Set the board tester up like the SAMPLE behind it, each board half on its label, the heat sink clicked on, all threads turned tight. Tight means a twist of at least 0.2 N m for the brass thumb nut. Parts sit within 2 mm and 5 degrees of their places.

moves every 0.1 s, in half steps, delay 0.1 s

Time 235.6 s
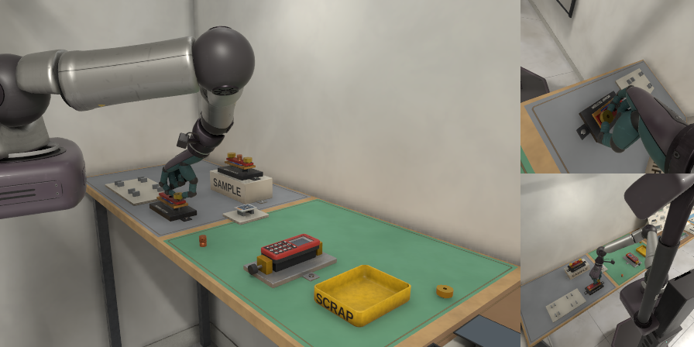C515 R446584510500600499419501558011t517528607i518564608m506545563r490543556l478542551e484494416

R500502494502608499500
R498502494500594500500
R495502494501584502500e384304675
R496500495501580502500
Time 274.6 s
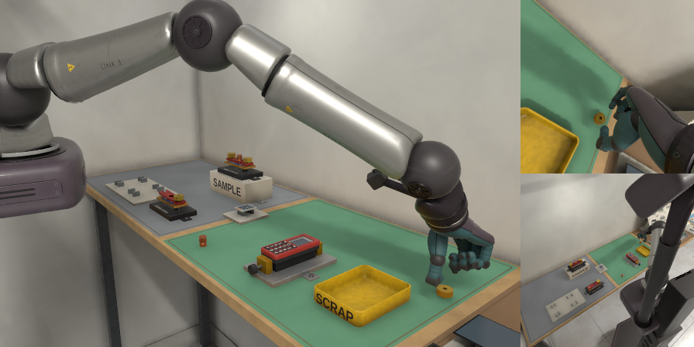C515 R575587409500600500577500563022t516521607i517573607m507543574r490541566l478539559e482491407

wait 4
R497496503
R495496504
hold
R497498503
hold
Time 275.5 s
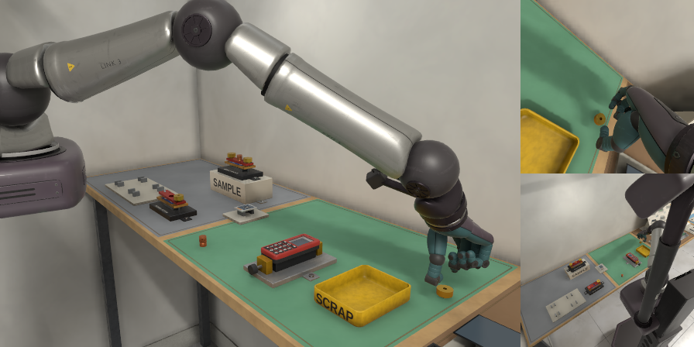C515 R575587410500600500577500563022t516521607i517573607m507543574r490541566l478539559e482490407

hold
R500510503
R501522504
R501538504
R503544503
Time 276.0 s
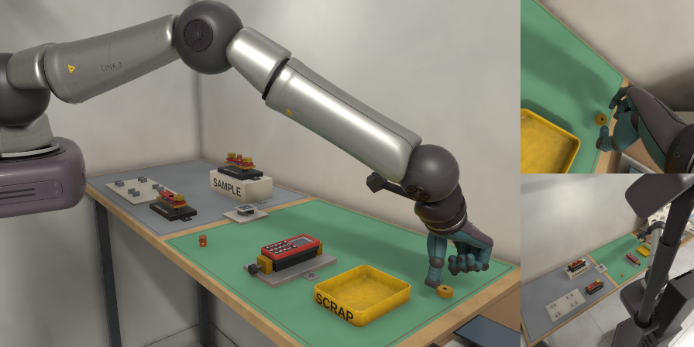C515 R575590410500600500577500563022t516521607i517573607m507543574r490541566l478539559e482493407

R500538503
R498524501
R498510501
hold
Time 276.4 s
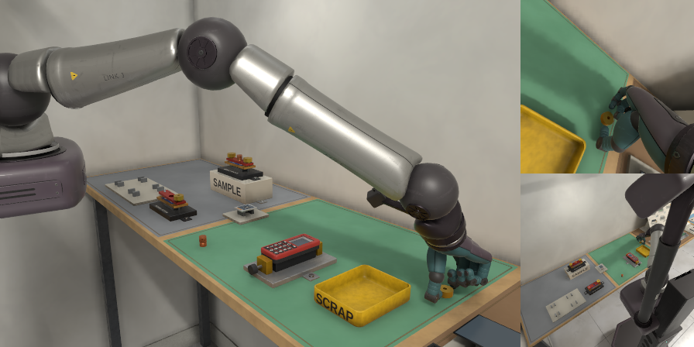C515 R576595410500600500577500563022t516521607i517573607m507543574r490541566l478539559e483497407

hold
hold
Rt501505499i501495500
hold
Rt501504500i501495500
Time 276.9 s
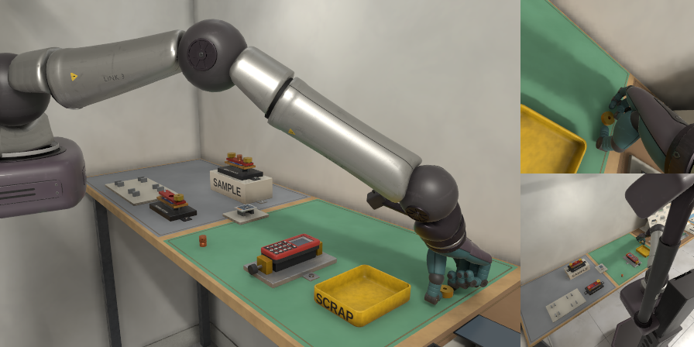C515 R576595410500600500577500563019t517523606i517570607m507543574r490541566l478539559e483498407

Rt500502500i500495500
Ri500495500
Rt500502500i500495500
Ri500501500
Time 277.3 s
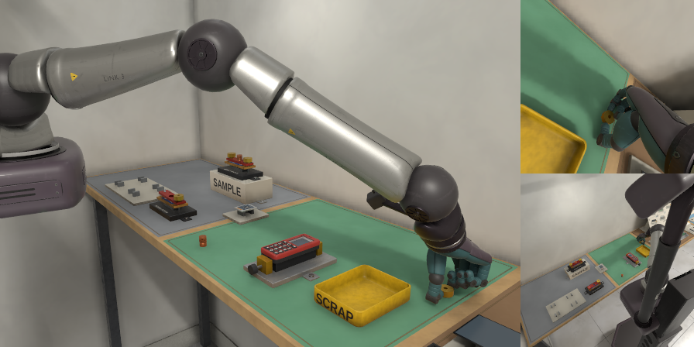C515 R576595410500600500577500563013t517526606i518565608m507543574r490541566l478539559e483498407

Rt500502499i500498499
Rt500504498i501495498m500500497r500500497l501501498
Rt500506498i501492497
Rm500500497r500500497l501500497
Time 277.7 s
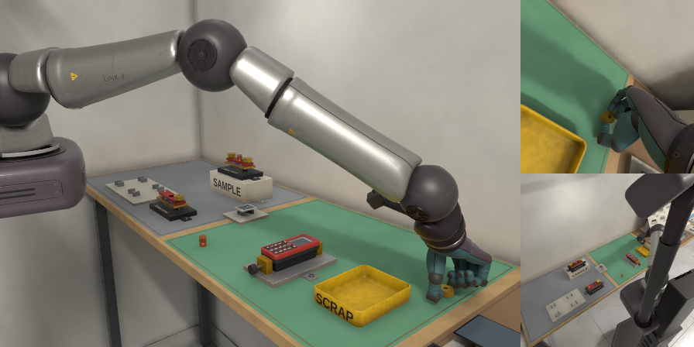C515 R576595410500600500577500563011t517528606i518564608m507543572r490541564l479540558e483498407

R497498500t501507498i502491497m500500497r500500497l500500498
Rt501506498i501493497m500500497l500500498
Rt500503499i501495498m500500497r500500497l500500498
Rt500502499m500500497l500501498
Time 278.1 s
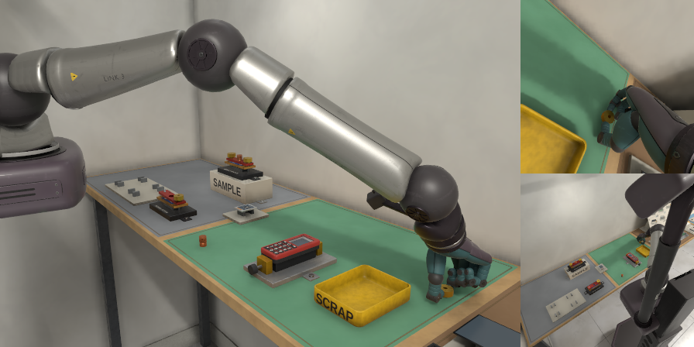C515 R576595410500600500577500563010t518528606i518564608m507543568r490541561l479540555e483498407

Rm500500497r499501498l500501498
Ri501495498m500501498
R498490501
R498476501
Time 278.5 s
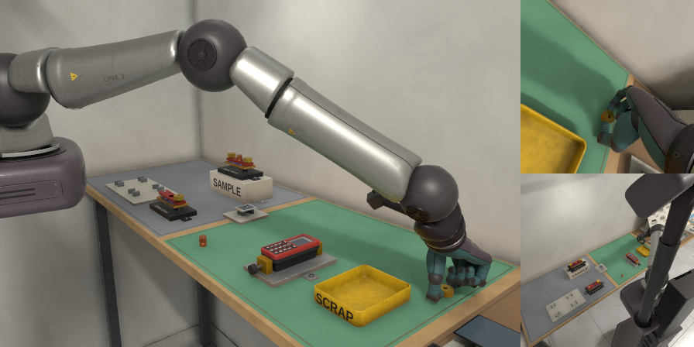C515 R576595410500600500577500563011t518528607i518564608m507544565r490541559l478541553e483498407

R497448503
R493420504
R473406521500494500500
R440410547500488500500e470382523
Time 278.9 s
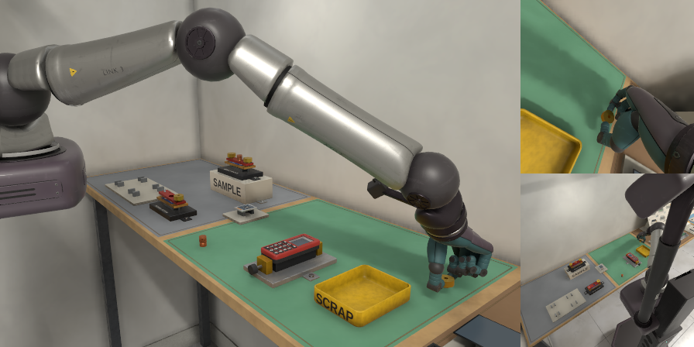C515 R576587411500600500577500563011t518528607i518564608m507544565r490541559l478541553e481488408

R407432575500474500500
R384458595500460500500r500501499
R372480606500446500500t499503498i501494498m500500499l500500499
R367494610500436500500t499504498i501493497r500501498l500501499
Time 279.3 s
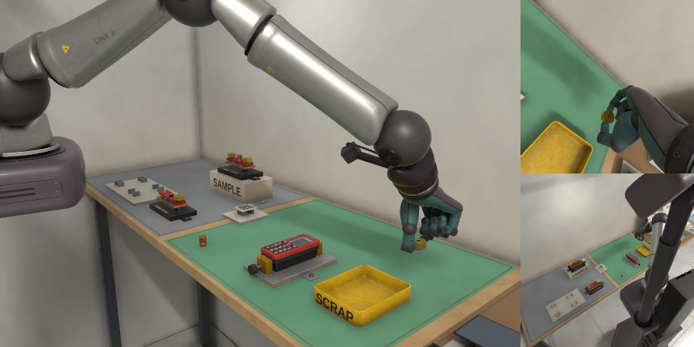C515 R561577422501600500567500575011t518528607i518564608m507544565r490542558l478541553e475470410

R367498612500426500500t499505498i501492497m500501498r500501498l500501499
R367500612500420503500t500506497l500501499
R366498611500414503500i501491496e487472527
R366498611501408502500e490478538
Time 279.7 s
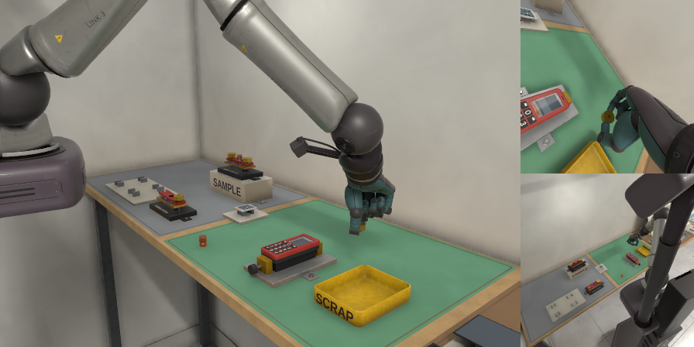C515 R539576440501600500531500595011t517529606i518564608m507545563r490543556l478542551e471462412

R367498610501404502500t500506497i502491496
R367500610501402502500
R367500610501400502500
R367500610501398502500
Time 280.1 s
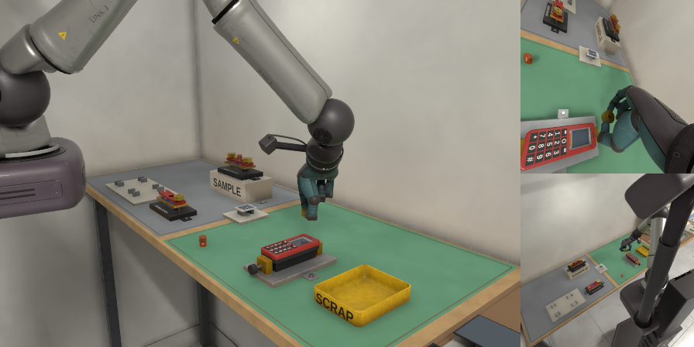C515 R517576458501600500478500598011t518529606i518564608m507545563r490543556l478542551e469459420

R366498608500398500500
R366498608498400501500e495494586
R366498608498402501500e492496594
R367500610500404503500e489500600
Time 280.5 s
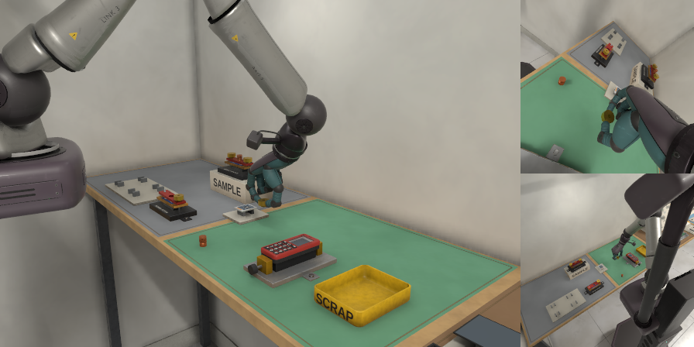C515 R495576476501600500428500570011t518529606i518564608m507545563r490543556l478542551e468457432

R369500608501408502500e484502601
R368498607501412502500
R368498607500418500500
R368498607500424500500
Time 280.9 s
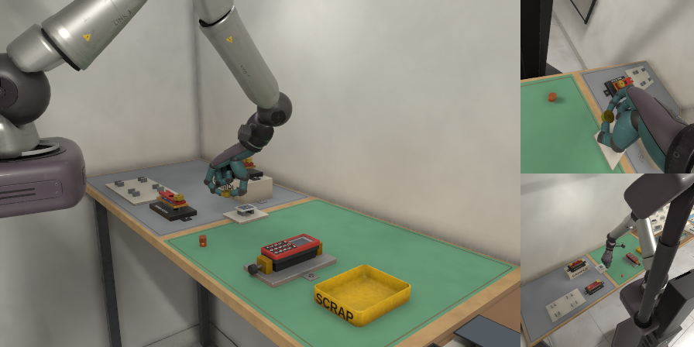C515 R473576494500600500403500524010t518529606i518564608m507545563r490543556l478542551e465457449

R369498608500432500500
R370498607500440500500
R372498603500452500500e456518596
R380500596501470502500e455518586
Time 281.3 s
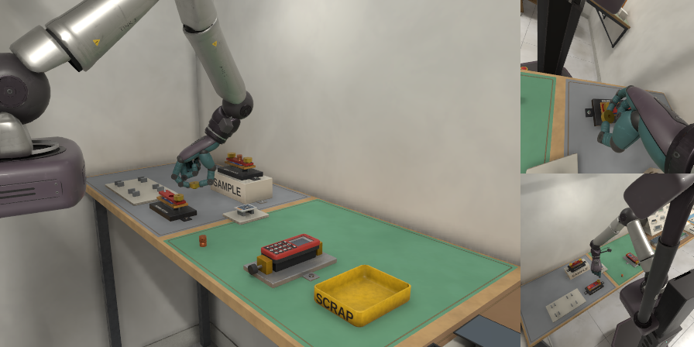C515 R452576512500600500401500485010t518529606i518564608m507545563r490543556l478542551e458460465

R399504579e462518570
R422508560501494502500e474518552
R449512539e485518534
R470514521e494516521
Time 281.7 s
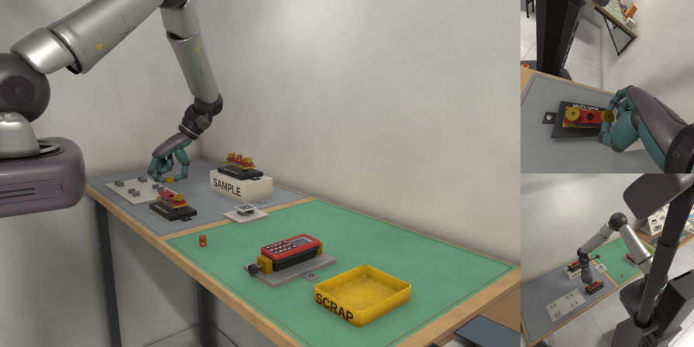C515 R435577524500600500403500475010t518529606i518564608m507545563r490543556l478542551e453463475

R488512508e499512511
Re501506504
hold
hold
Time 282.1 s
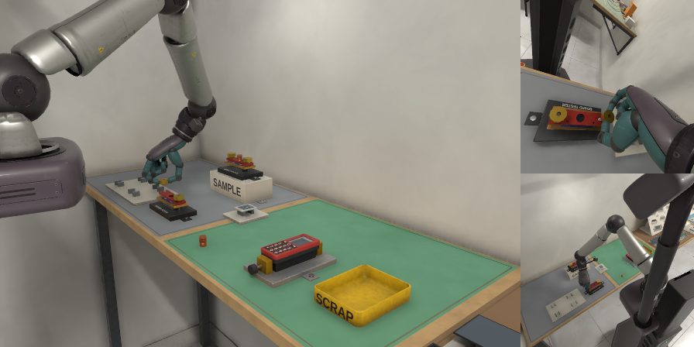C515 R433579526499600500403499475010t518529606i518564608m507545563r490543556l478542551e452464477

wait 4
R500498494
hold
hold
hold
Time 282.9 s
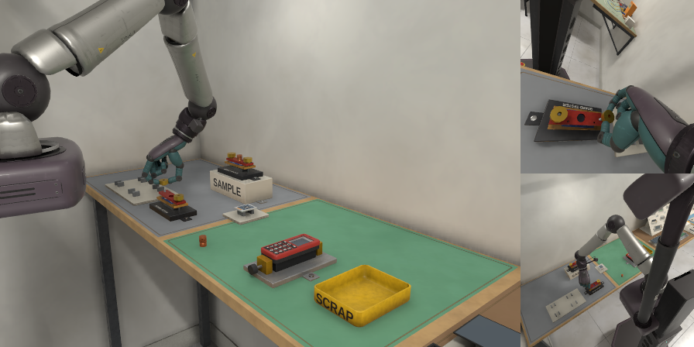C515 R433579526499600500403499475010t518529606i518564608m507545563r490543556l478542551e453464476

hold
R499500496
R499504496500500497500
R499508496
R499510496
R499510496
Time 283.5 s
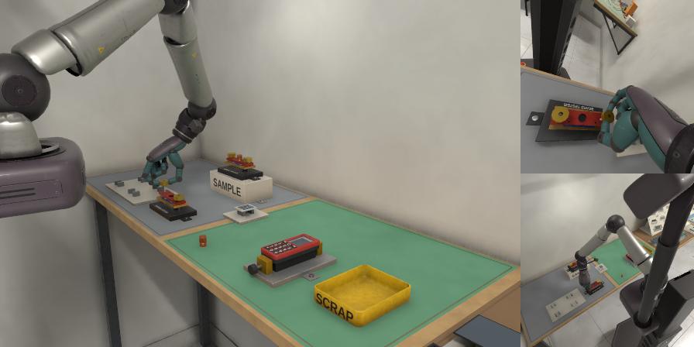C515 R433580526500600500403500475010t518529606i518564608m507545563r490543556l478542551e453464477

R499508496
R499508498
R499506498
R499506498
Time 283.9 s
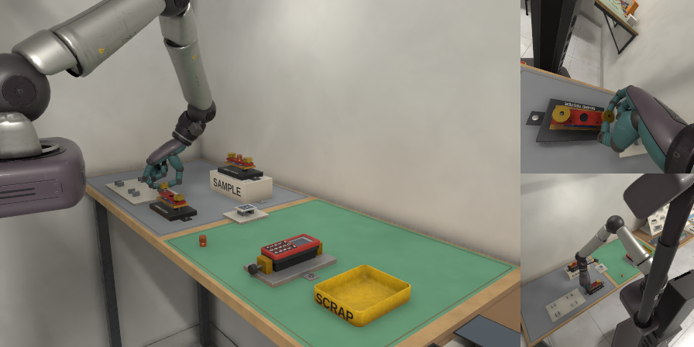C515 R433582526501600500403501475010t518529606i518564608m507545563r490543556l478542551e453465477

R500506497
R500506497
R500506497t500505498i501490495
hold
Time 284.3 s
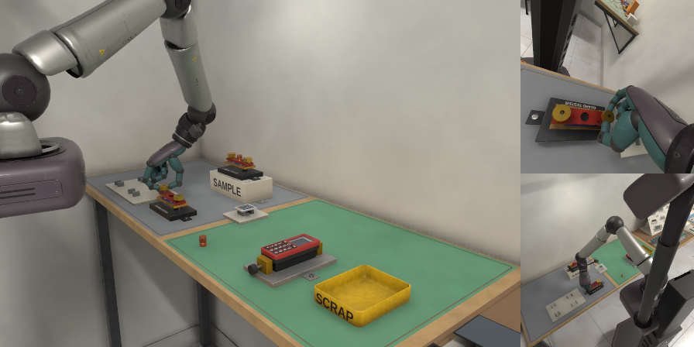C515 R433583526501600500403501475010t518529606i518564608m507545563r490543556l478542551e453466478

R497504497
R497504497
R499506496
R499506496
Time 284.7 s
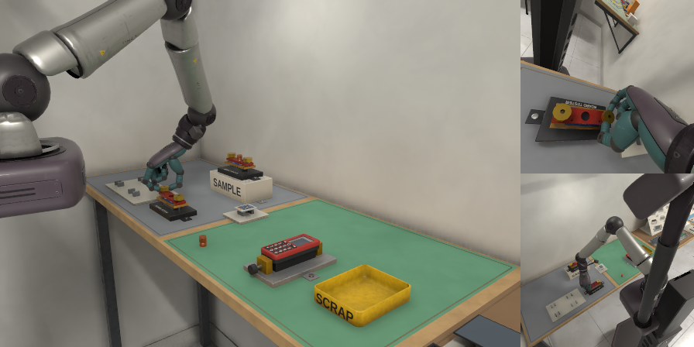C515 R433584526501600500403501475011t517529607i518563607m507545563r490543556l478542551e453467478

hold
R500498497
hold
hold
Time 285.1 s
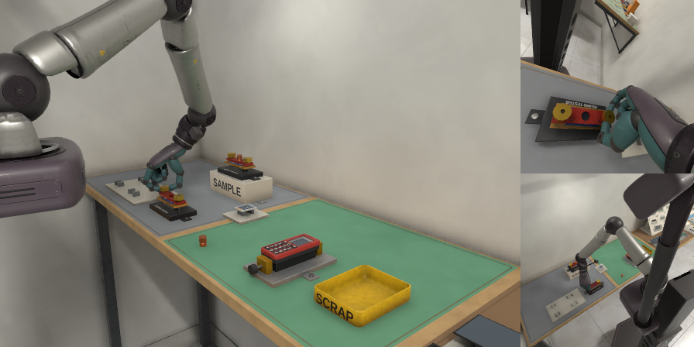C515 R433584526501600500403501475011t517529606i518563607m507545563r490543556l478542551e453467478

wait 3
R499500496500512500500
R499500496501526502500
R499500496501548502500
R500500497501568502500
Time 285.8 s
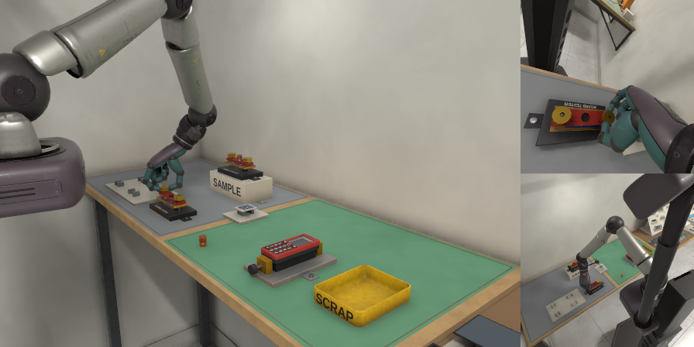C515 R433584526500600500401500487011t517529606i518563607m507545563r490543556l478542551e455466476

R500500497500596500500
R500500497500618500500
R500500497500632500500t501507498e524466427
R500500497501638502500
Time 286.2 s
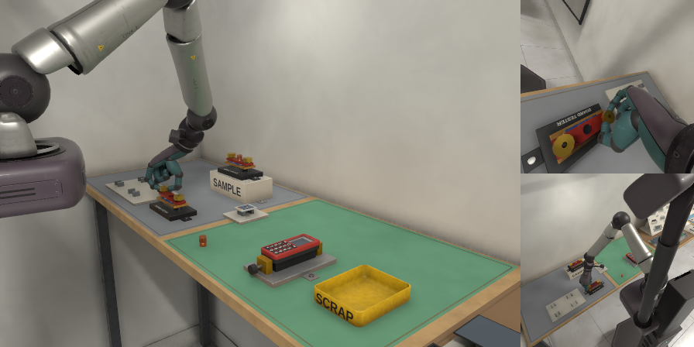C515 R433584526500600500411500545011t517529607i518563607m507545563r490543556l478542551e458460466

R500500497501636502500
R499502493500632500500
R499502490497630500500e587576401
R501500492499632498500e582598427
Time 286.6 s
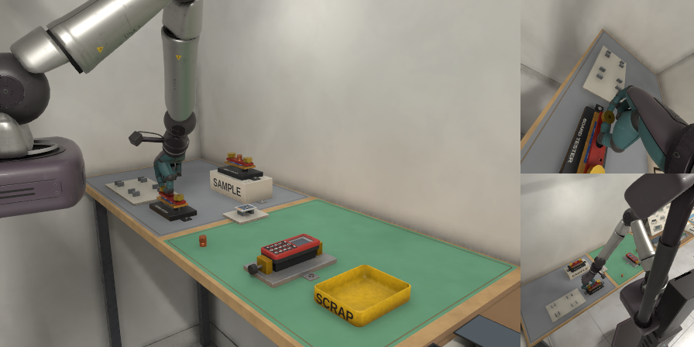C515 R434584526500600500467500594011t517528607i518563607m507545563r490543556l478542551e468464451

R499498493500636500500
R498498494502638499500
R498498494502640499500e515590569
R498500494502640499500
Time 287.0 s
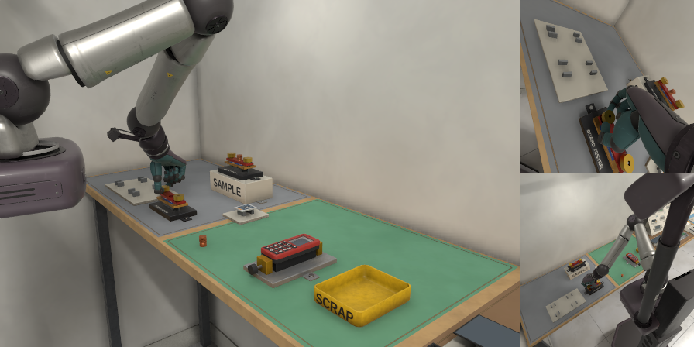C515 R434584525499600499542501591011t517529607i518563607m507545563r490543556l478542551e476479451

R498500494500640497500e478574615
R496500495500640497500
R496500495499640496500
R496500495497640497500
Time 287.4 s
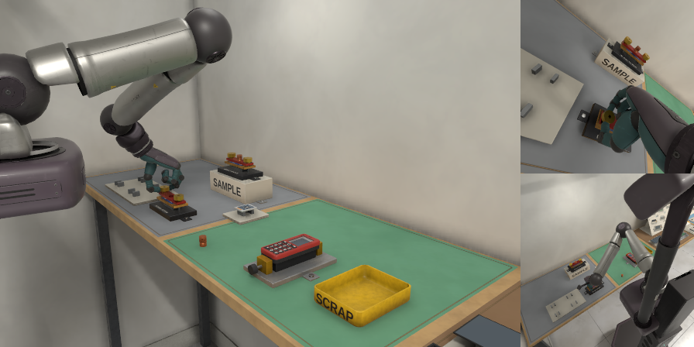C515 R434584525499600501594501534011t517528607i518563607m507545563r490543556l478542551e472490468

R495500494497640497500e450532589
R496500495497640500500e443502578
R495500497499642498500e446480563
R496500498499642498500e454478548
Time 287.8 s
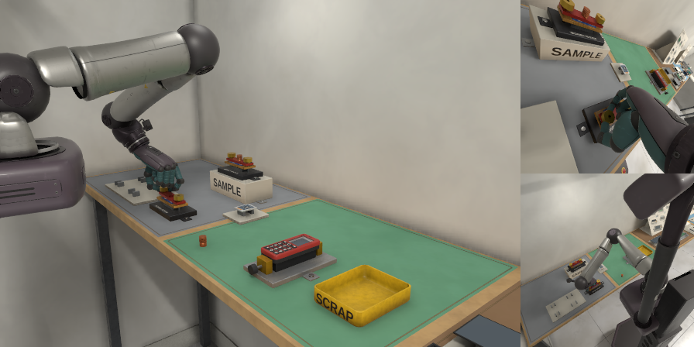C515 R433584525499600500594501466011t518528607i518563607m507545563r490543556l478542551e466493478

R496500498499642498500t500508496e471494531
R497500500500640500500
R497500500500640500500
R497500500498640501500
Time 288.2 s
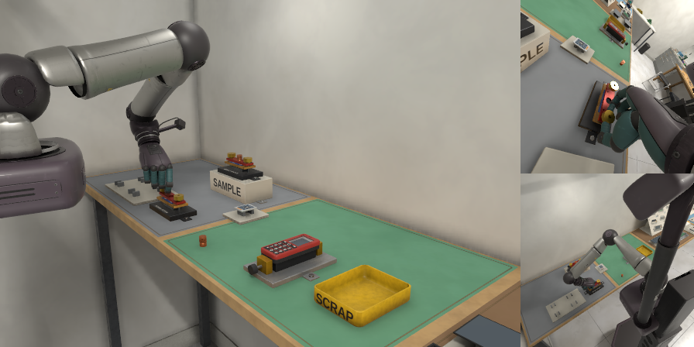C515 R433584525500600501532500405011t517529607i518563607m507545563r490543556l478542551e461492484

R497500500498626501500
R499500498498606501500
R499500498500572500500
hold
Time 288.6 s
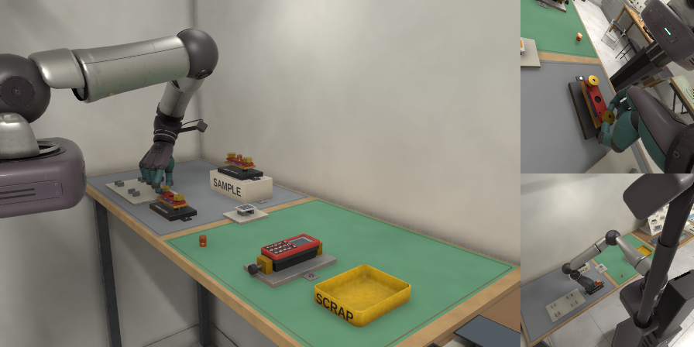C515 R433584525500600500470500404011t517529607i518563607m507545563r490543556l478542551e466496479

R499500498501516502500
hold
hold
hold
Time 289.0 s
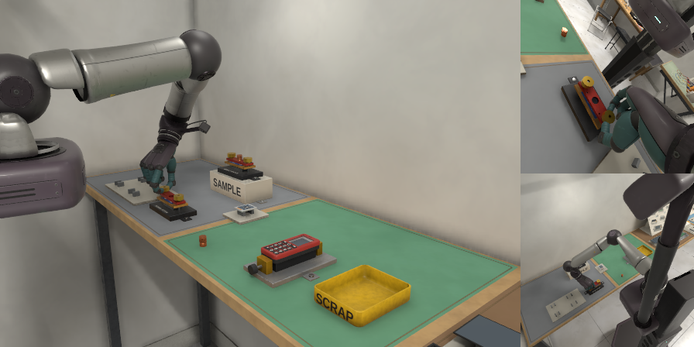C515 R433584525500600500464500407010t517529607i518563607m507545563r490543556l478542551e467496478

hold
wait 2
R497500497t501507497i501492497
R497500497500498500500t501503499i501496499
R497500497500494500500t500499500i500501500
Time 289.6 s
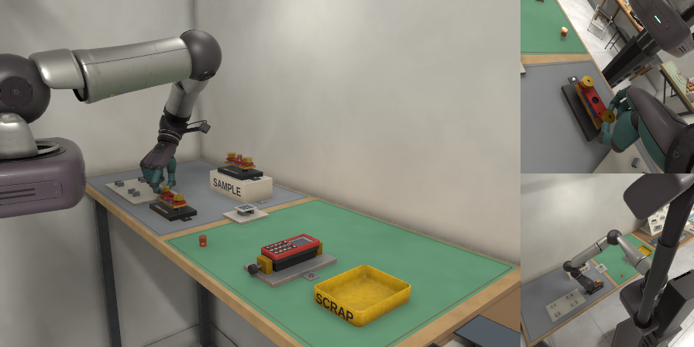C515 R433584525500600500464500407011t517529607i518563607m507545563r490543556l478542551e467496478

R497500497500488500500t499497500i500502500
R499500496500474500500t499495500i500504500
R499500496500454500500t499495500i499506500m500499504r500498502l500499501
R499498496502422499500m500498507r500499504l501497503
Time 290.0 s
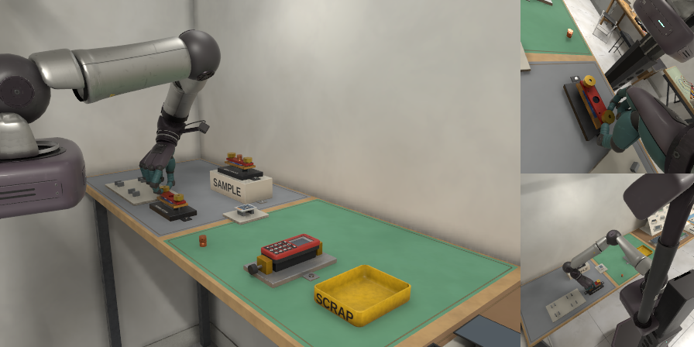C515 R433585525499600500476500403018t517524607i518568607m507545564r490542557l478542551e465496480

R499498496502390499500t500499500m500498508l500499503
R499496496500370500500m500500506r500499506l501499505
R499496496499362498500t500501499m500500504r500499505
R502496496499360498500r500499505l501499504e481462509
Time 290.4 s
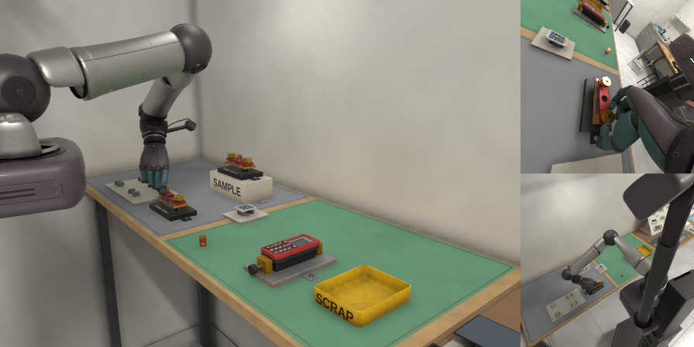C515 R433585525499600500542500409019t517523607i517571607m507543573r490540563l478540557e460491484

R502498496500358500500t500501500r500500502
R502498496500358500500r500500502
R502498496502358499500m500500501r500500501l500500501
R500496497502360499500e515446456
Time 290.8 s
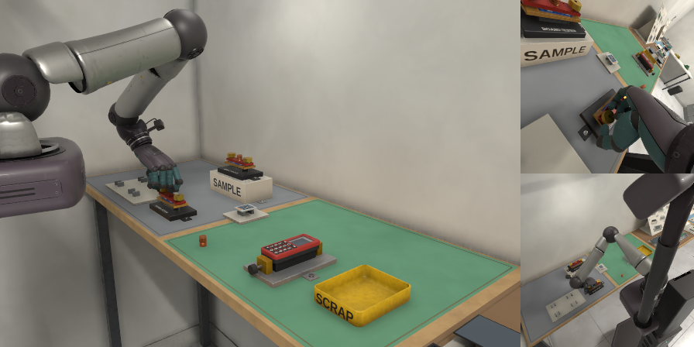C515 R433585525500600500595500468018t517523607i517571607m507543574r490540566l479539559e460483482

R500496497500360500500
R500496497500360500500
R502498499502358499500e533448413
R499498498502358499500
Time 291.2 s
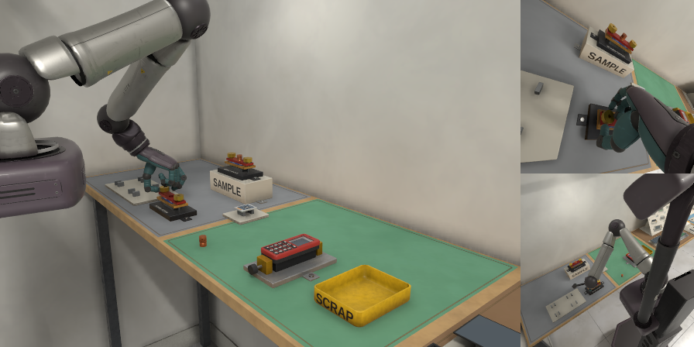C515 R434584525500600500589501546018t517523607i517571607m507543574r490540566l478539560e464474471

R499498498502358499500e535456393
R499496498500358500500
R502496499501358502500
R502496499501358502500
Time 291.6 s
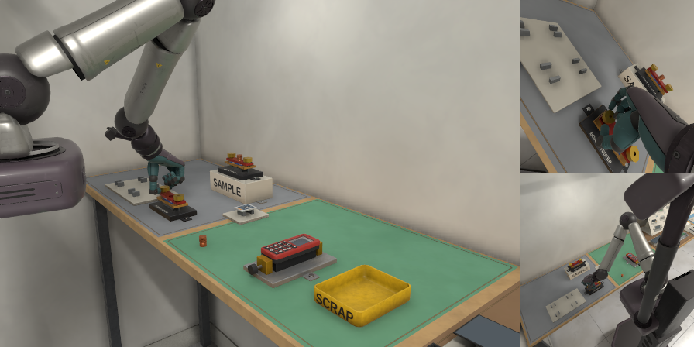C515 R433584525500600499537501593018t517523607i517571607m507543574r490540566l478539560e468468459

R502496499501358502500
R502496499501360502500
R502498499501360502500
R502498499501360502500e498520541
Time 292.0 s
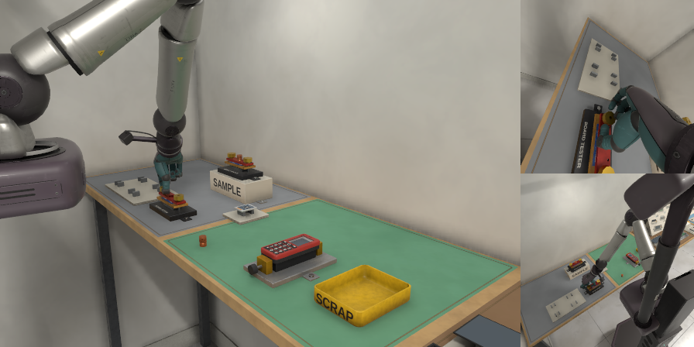C515 R433584526501600500449500586018t517523607i517571607m507543574r490540566l478539560e467462453

R503498500500358500500
R503496500500358500500
R500498500498362501500
R500498500498382501500
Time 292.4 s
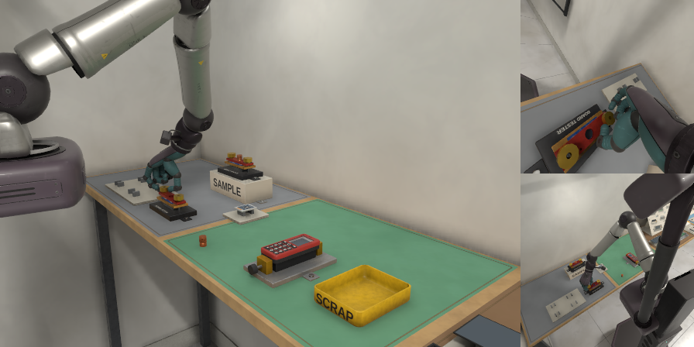C515 R433584525500600501402500522018t517523607i517571607m507543574r490540566l478539560e466468463

R500498500498406501500
R500498500498442501500
R500498500
hold
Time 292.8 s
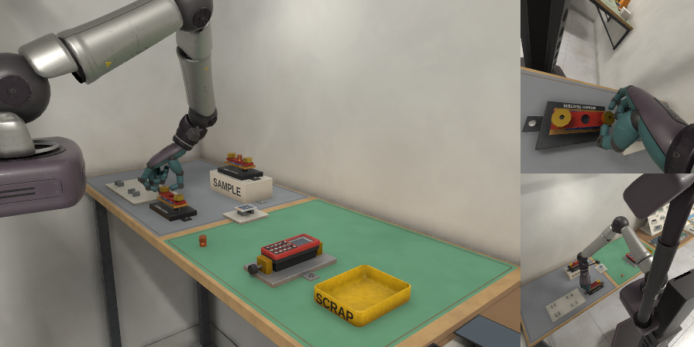C515 R433584526499600500402499480018t517523607i517571607m507543574r490540566l478539560e464473470

hold
hold
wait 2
R499498498502500499500t501505500i501495501
R499498498502502499500
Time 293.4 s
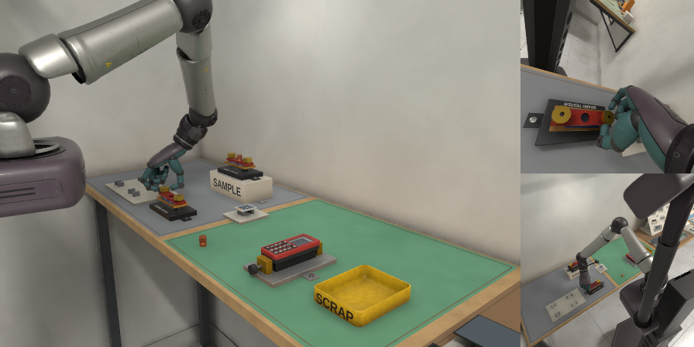C515 R433584526499600500402499479017t517524607i517570608m507543574r490540566l478539560e464473470

R499498498502504499500i501495500
R499498498502508499500t500497500i501494500
R499498498502516499500i500494500
R499498498500526500500t500500499i500499499
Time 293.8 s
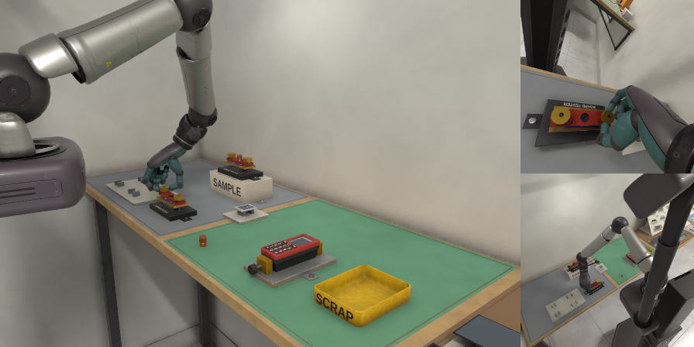C515 R433584526500600500401500483013t517525607i518563609m507543574r490540566l478539560e464472470

R502498499500550500500t500505498i500497497m500500498r500500498l500500499
R504498499500574500500t500508497i501494496m500500497r500500497l501500497
R503498497500600500500t500507497i501493496m500500497r500500497
R502498496500618500500t500503499i501495498m500500497r500500497l501501497e504456438
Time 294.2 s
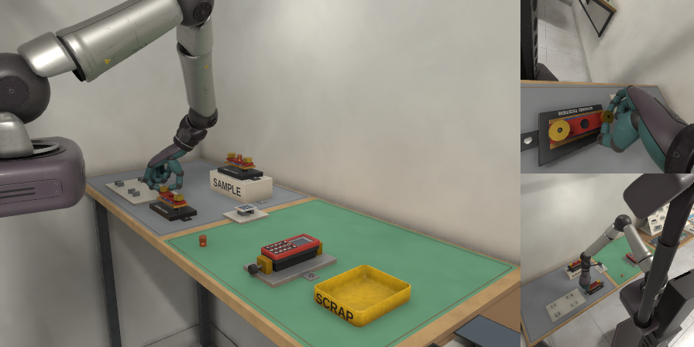C515 R433584526500600500402500520011t517528606i518564607m507543572r490540564l479539557e466469463

R502498496500630500500t500504498i501494497m500500497r500500497
R502498496500634500500i501493497m500500497r500500497l500500498
R500498494500636500500t501505497m500500497r500500497l500500498
R499498496500636500500m500500497l500500498
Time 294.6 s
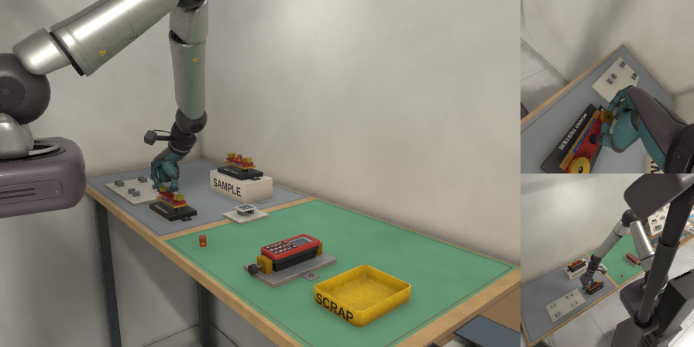C515 R434584526500600499442501581011t517528606i518564608m507543568r490540560l479540554e466462454

R499498496500636500500i501492496m500500497r500501497l500501498
R498498494502636499500m500500497l500501498e511522509
R498498494500638497500e507534536
R496498495499636498500m500501498r500501499l500501499
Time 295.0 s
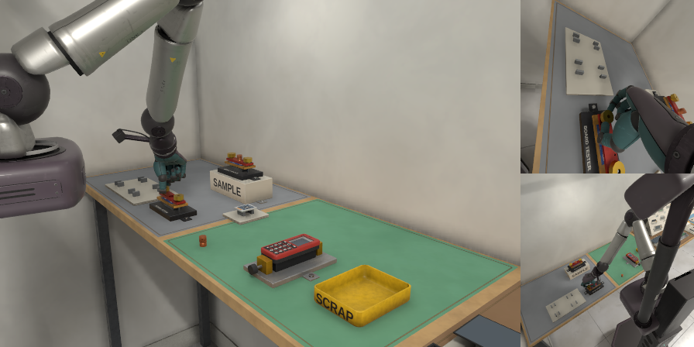C515 R434584526500600500516500599010t518528606i518564608m507543564r490541557l478541552e468464454

R496498495499636498500
R495498497499636498500e471542601
R495498497500636497500t500505497m500501499r499501499
R495498497499636498500
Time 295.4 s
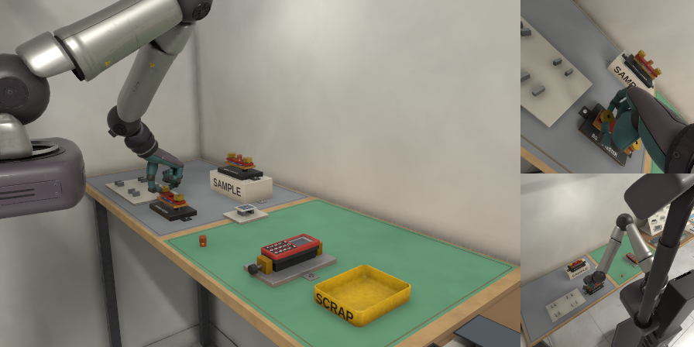C515 R434584525499600500581501559011t518528606i518564608m507545563r490542557l478542551e464471468

R493498498499636498500e468554586
R494498500499638498500
R494498500499638498500
R494498500499638498500
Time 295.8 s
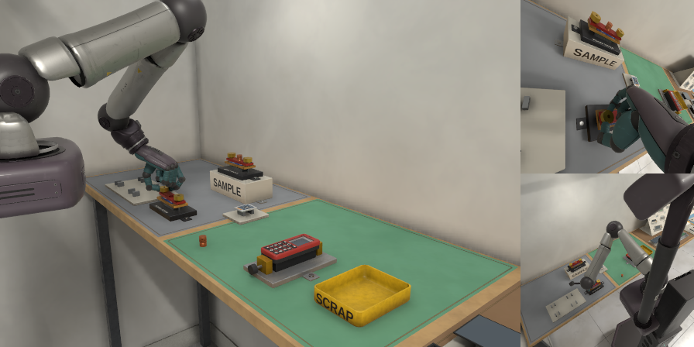C515 R433584525499600500599501485011t517528606i518564608m507545562r490542556l478542551e459479480

R494500500500636500500e495558534
R496500501500636500500
R496500501500636500500
R497500503500638500500
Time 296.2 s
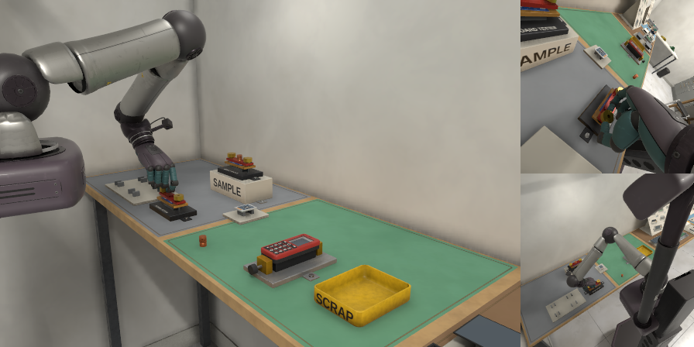C515 R433584525500600500560501420011t518528606i518564608m507545562r490542556l478542551e459488484

R497500503500638500500
R498500501501634502500
R498498501501618502500
R498498501501596502500
